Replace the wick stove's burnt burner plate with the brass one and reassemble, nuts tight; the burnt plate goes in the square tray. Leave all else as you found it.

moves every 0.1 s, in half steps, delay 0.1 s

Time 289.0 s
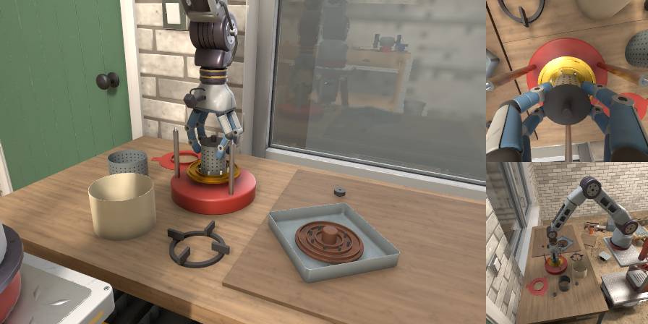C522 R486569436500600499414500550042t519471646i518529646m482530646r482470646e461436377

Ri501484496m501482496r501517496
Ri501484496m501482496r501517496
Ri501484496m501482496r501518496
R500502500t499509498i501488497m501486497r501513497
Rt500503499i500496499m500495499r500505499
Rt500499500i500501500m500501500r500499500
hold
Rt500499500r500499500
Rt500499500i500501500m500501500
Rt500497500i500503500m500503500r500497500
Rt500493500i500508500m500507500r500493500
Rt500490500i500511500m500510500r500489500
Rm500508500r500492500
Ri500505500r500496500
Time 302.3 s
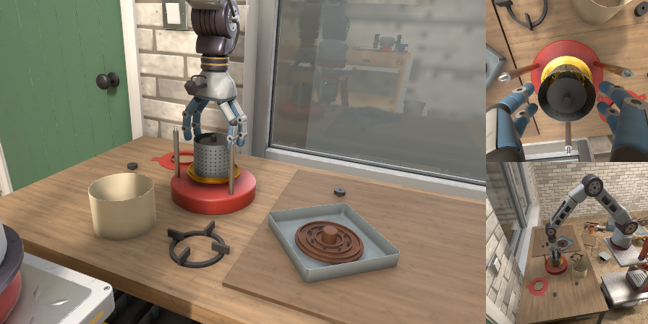C522 R486561436499600498414500550099t518442647i518557647m482558647r482442647e460433374

R484408487
R465428472500500500500i500501500
R438458452t500496500i500505500m500504500r500496500
R417484436t500492500i500508500m500508500r500492500
R404498426500500500500t500490500i500510500m500510500r500489500
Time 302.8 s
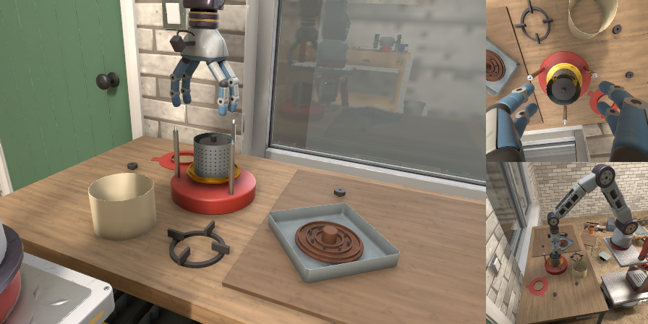C522 R479541431500600499414500550101t518441647i518559647m482559647r482442647e453420361

R401500423t500489500i500511500m500511500r500489500
R401504423t500491500i500509500m500509500r500491500
R407514426501500502500t500495500
R421544438i500502500m500502500
R437576451
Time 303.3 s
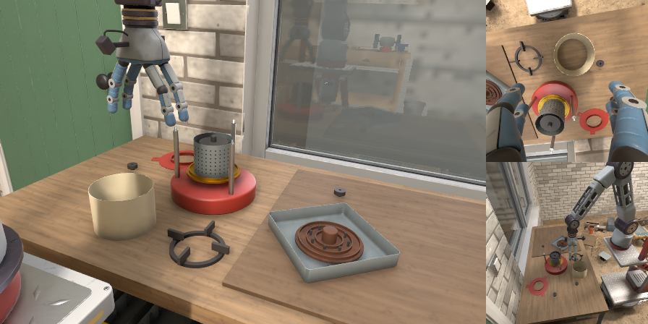C522 R453542411500600500414500551126t518426647i518574647m482574647r482426646e440411347

R459596469
R476596480
R491578492500500500500
R495552497
R499526498
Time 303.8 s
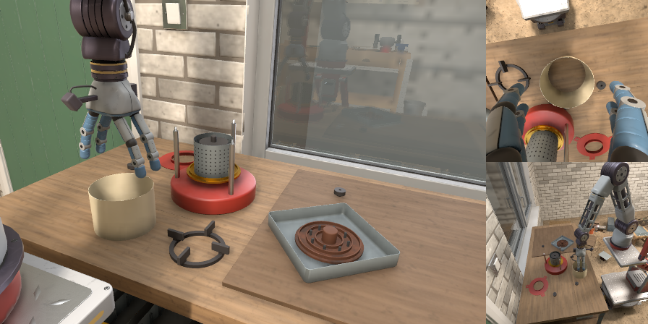C522 R443564403500600500414500551126t518426647i518574647m482574647r482426647e438417360

hold
hold
hold
hold
R500512500
R500526500
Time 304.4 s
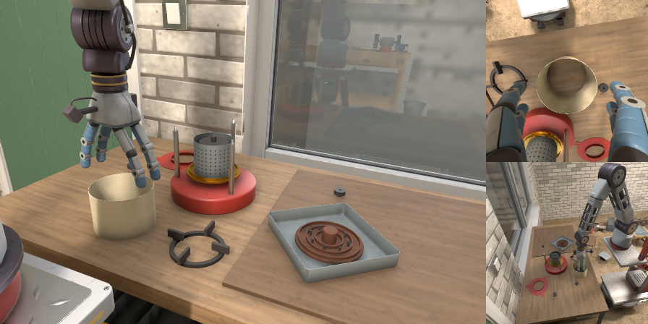C522 R443568403500600500414500550126t518426647i518574647m482574647r482426647e438419363

R501540502
R500546500
R500542500
R500530500
R500516500
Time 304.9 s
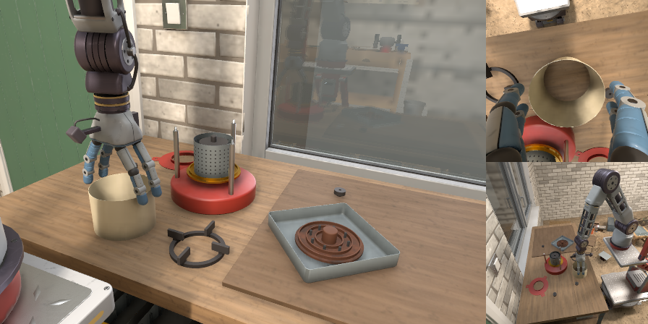C522 R443577403500600500414500550126t518426647i518574647m482574647r482426647e439425371

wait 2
Rt500502500i500498500m500498500r500502500
Rt500505500i500495500m500495500r500505500
hold
Rt500504500i500496500m500496500r500504500
Rt500503500i500496500m500496500r500504500
Rt500503500i500496500r500504500
Rt500503500i500496500m500497500r500504500
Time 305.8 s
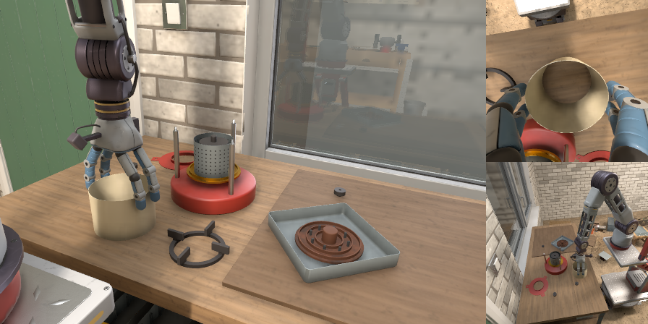C522 R443579403500600500414500550118t518433647i518567647m482567647r482433647e440427373

Rt500503500i500501500m500501500r500499500
Rt500502501i500495501m500495501r500505501
Rt500507502i500486503m500486503r500515503
Rt500513503i500476503m500476503r500524503
Rt500514502i500476503m500476503
Rt500514502i500477503r500523503
Ri500478503m500478503
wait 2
R500486500
R501466502
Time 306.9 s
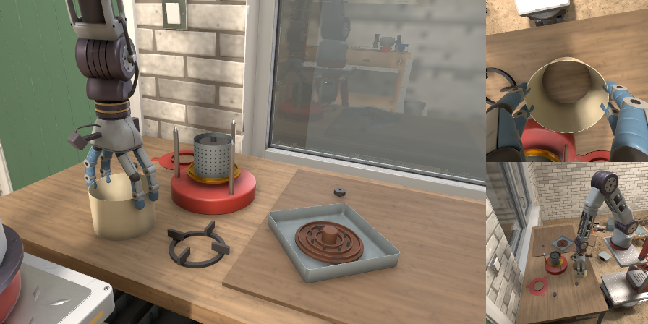C522 R443579403500600500414500550113t519435647i518564647m482564647r482435647e440427373

R504440502
R507420505
R513398510
R518386516
R524382520
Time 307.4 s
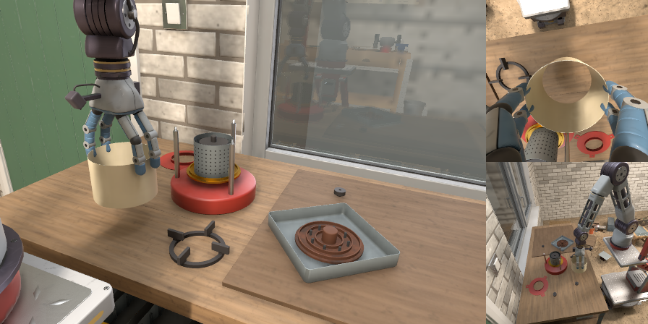C522 R445559404500600500414500550113t519435647i518564647m482564647r482435647e439416358

R528386521
R540396530
R552414542
R572448557
R587478569
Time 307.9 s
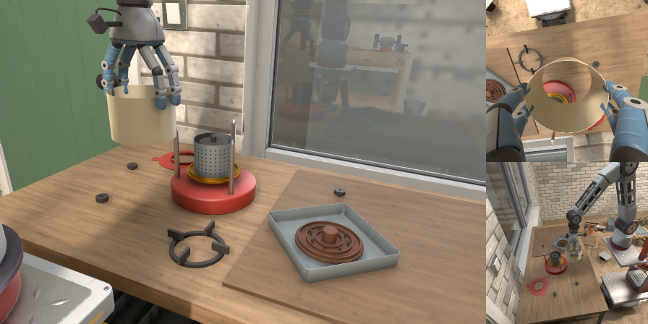C522 R456532413500600500414500550113t519436647i518564647m482564647r482435647e439409341

R595496575
R595498575
R590500569
R578500561
R554504544
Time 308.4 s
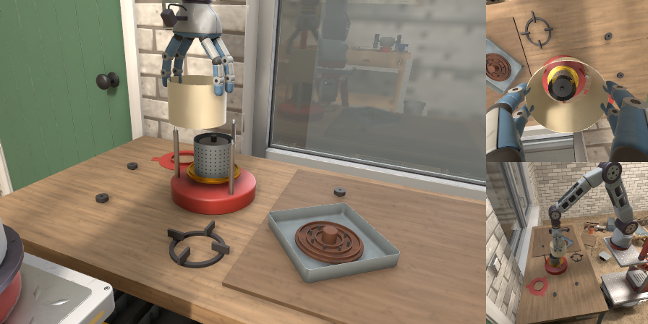C522 R480531432499600500414500551113t519436647i518564647m482564647r482435647e450417356

R531506526
R513504510
hold
R500500500
hold
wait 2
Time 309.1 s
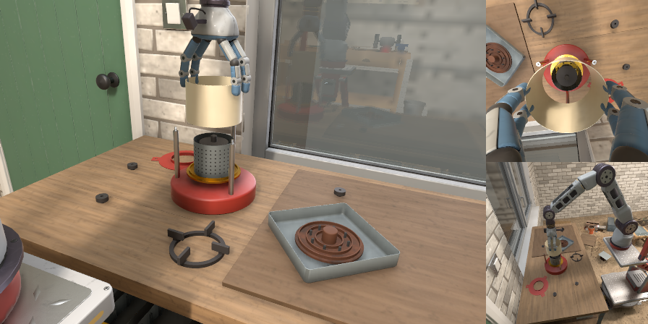C522 R486532437500600500414500550113t519436647i518564647m482564647r482435647e455421361

hold
R499518498
R499540498500498500500
R500568500
R500586500
R500594500
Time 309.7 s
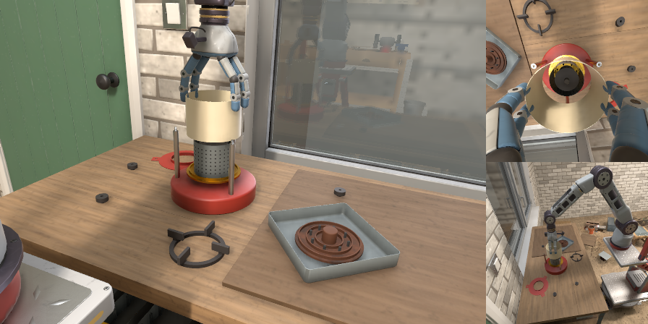C522 R486543436500600500413500550113t519436647i518564647m482564647r482435647e456423365

R500584500
R500562500
R499542498
R500530500
R500524500
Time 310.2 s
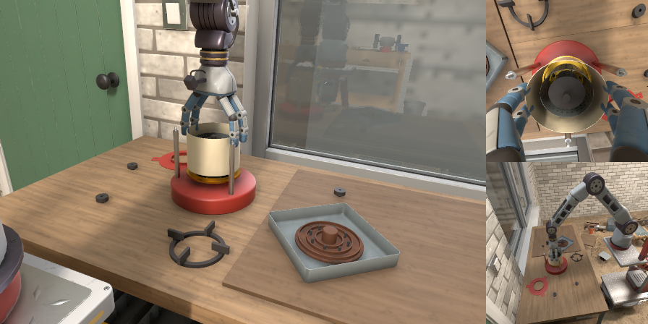C522 R486561436500600500413500550113t519436647i518564647m482564647r482435647e460431373

R500514500
R500504500
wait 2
R500502500t499506501i500489502m500489502r500511502
Rt500501500i500500501m500499500r500501500
Rt500499500i500501500m500501500r500499500
hold
Rt500499500i500501500m500500501r500499500
Rm500500501
Rt500495500i500505500m500504500r500495500
Rt500493500i500506500m500506500r500494500
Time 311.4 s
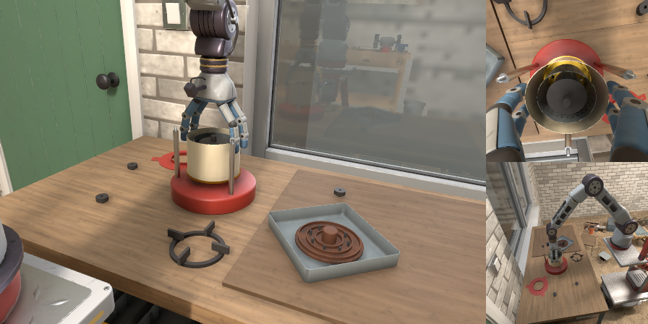C522 R486563436500600500413500550118t519433647i518567647m482567647r482433647e460433375

Rr500494500
hold
Ri500501500m500501500
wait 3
R500480500
R500458500
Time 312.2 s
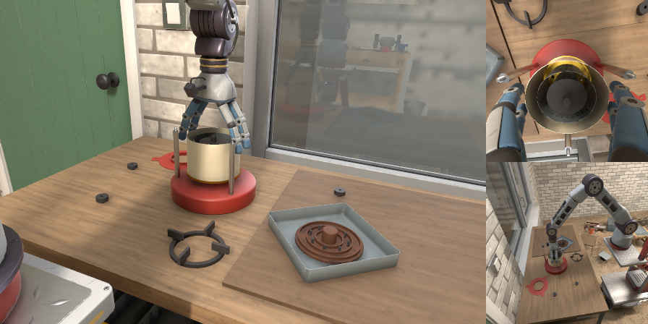C522 R486563436500600500413500550126t519426647i518574647m482574647r482426647e460433375

R500428500
R498412507t500502500i500498500m500498500r500502500
R486420527t500505500i500495500m500495500r500505500
R473446555t500508500i500492500m500492500r500508500
R460474584t500510499i500490499m500490499r500510499
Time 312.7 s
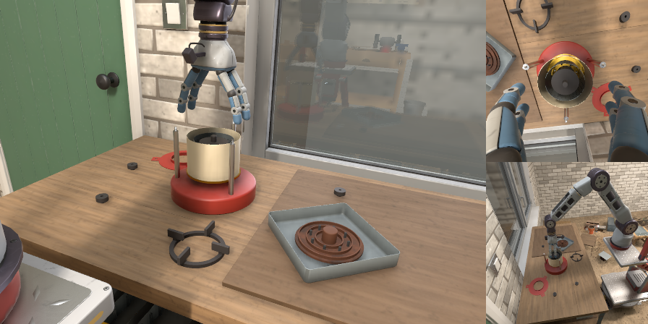C522 R485546439500600500413500550126t519428647i518572647m482571647r482428647e457426368

R451490602t500510499i500490499m500490499r500511499
R447502613t500508500i500490500m500490500r500511500
R447504612t500506500i500496500m500496500r500505500
R449520608t500505500i500495500m500495500r500506500
R451538602t500505500i500496500
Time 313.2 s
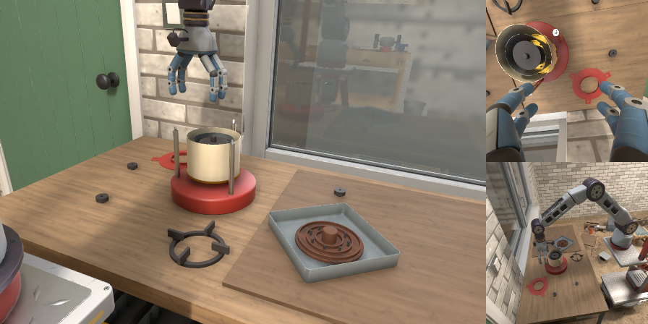C522 R473542465500600499413500550099t519442647i518557647m482557647r482443646e451438383

R460570584t499500500i500496500m500496500r500503500
R469594564503502500500t500501500
R482612541t500499500i500497500m500497500r500504500
R487618529t500506500i500489500m500490500r500511500
R491616520t500501500i500499500m500500499r500500501
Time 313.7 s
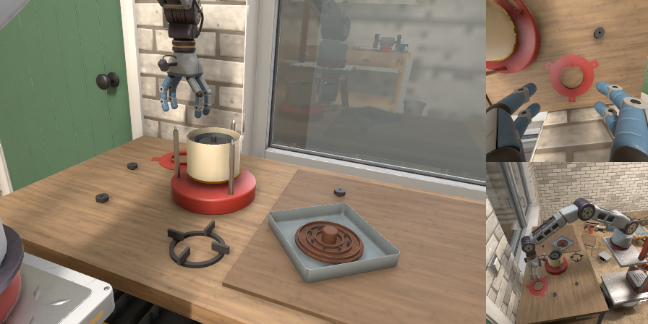C522 R463562485500600500414500551092t518446647i518553647m482553647r482447646e448462399

R491606518i500502500m500502500r500497500
R496580511r500494500
R499552506
R501524502
hold
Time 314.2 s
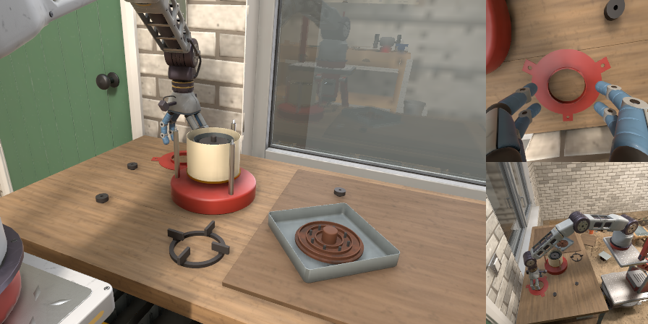C522 R461586489500600500414500551089t518447647i518552647m482553647r482448647e448479406

hold
hold
hold
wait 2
R500516500
R499534498
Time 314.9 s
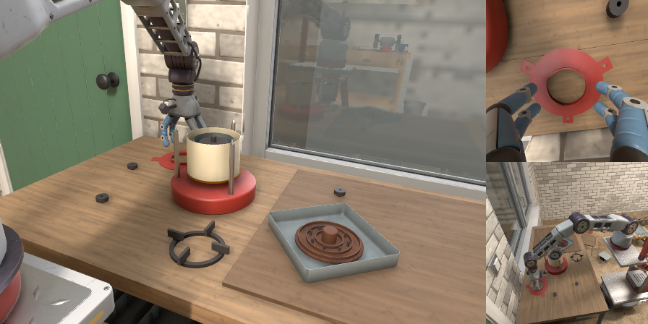C522 R461587489500600501414500551090t518447647i518552647m482553647r482447647e448479406

R499542498
R498534501
R500520503
R500508500
hold
